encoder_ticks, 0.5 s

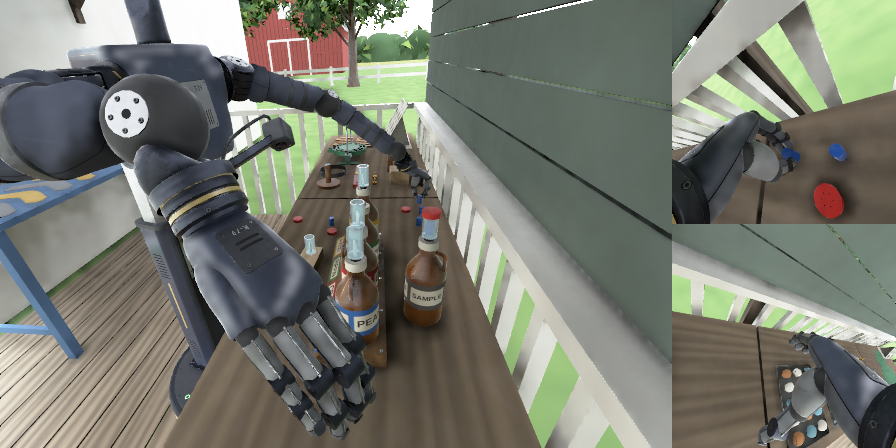R joints 91 65 -90 85 66 -62 44, 631 -440 347, 0 0 -100, 95 -30 0, 96, tips 15 -26 115, 21 120 115, 4 120 116, -13 121 113, -28 116 93. L joints 60 54 -102 44 64 -24 60, 580 613 48, 0 0 -100, -77 -64 0, 12, tips 15 -32 125, 24 -60 126, 6 -60 126, -10 -41 61, -22 -40 55. Torso joints 784. Base. Camera 753 -597 583, -37 80 -48, 92 39 -6
3087,2784,1019,3020,2796,1339,2553,96,15,-26,115,21,120,115,4,120,116,-13,121,113,-28,116,93,2735,2661,887,2544,2779,1776,2736,12,15,-32,125,24,-60,126,6,-60,126,-10,-41,61,-22,-40,55,784,0,0,2048

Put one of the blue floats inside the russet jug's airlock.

3087,2784,1019,3019,2796,1339,2552,96,15,-26,115,21,120,115,4,120,116,-13,121,113,-28,117,93,2848,2855,902,2971,2622,1656,2747,0,15,-38,124,23,-57,125,6,-57,125,-10,-41,61,-22,-40,55,784,0,0,2048
